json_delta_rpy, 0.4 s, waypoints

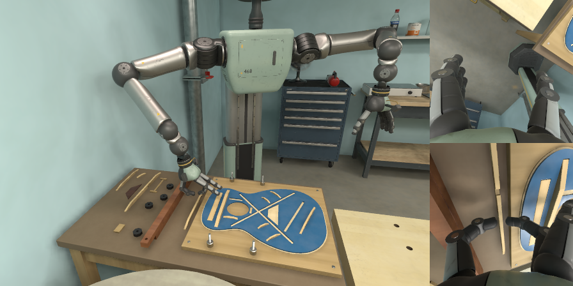R 340 -330 38, 10 24 -97, 39 88 26, 13, tips 0 -16 129, 23 102 130, 0 15 130, -23 103 129. L 371 414 276, -1 1 -100, 0 -100 -1, 126, tips 0 76 145, 23 -74 147, 0 -74 147, -23 -74 147. Base. Camera 1226 -391 670, -90 15 -41, 17 98 -3

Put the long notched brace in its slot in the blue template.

{"right": {"position": {"x": -2.0, "y": 4.5, "z": -3.9}, "rotation": {"roll": 0.7, "pitch": -0.2, "yaw": 0.0}, "grip": 0.11, "thumb": {"thumb_x": 0.0, "thumb_y": -0.1, "thumb_z": 0.1}, "index": {"index_x": 0.0, "index_y": 1.3, "index_z": -0.9}, "middle": {"middle_x": 0.0, "middle_y": 0.2, "middle_z": 0.0}, "ring": {"ring_x": 0.0, "ring_y": -0.4, "ring_z": 0.4}}, "left": {"position": {"x": -0.1, "y": -0.1, "z": 0.1}}, "base": {"forward": 0.1, "left": 0.1, "turn_left": 0.0}}
